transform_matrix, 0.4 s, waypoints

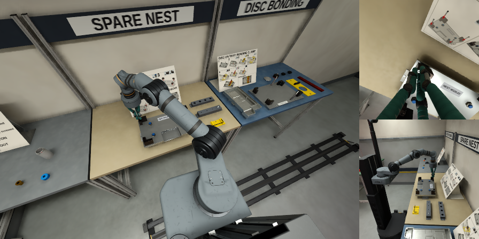R 627 253 105, 0 0 -100, 98 -22 0, 8. Base. Head -17 52. Camera 13 147 784, 59 -18 -78, -29 -96 0
matrix: 0.217 0.976 0.002 0.627 0.976 -0.217 -0.003 0.253 -0.003 0.002 -1.000 0.105; gripper: 0.008
base: 0.000 0.000 0.000
head: -0.291 0.901

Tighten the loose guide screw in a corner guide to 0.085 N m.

matrix: 0.840 0.542 -0.001 0.627 0.542 -0.840 -0.003 0.253 -0.002 0.003 -1.000 0.105; gripper: 0.000
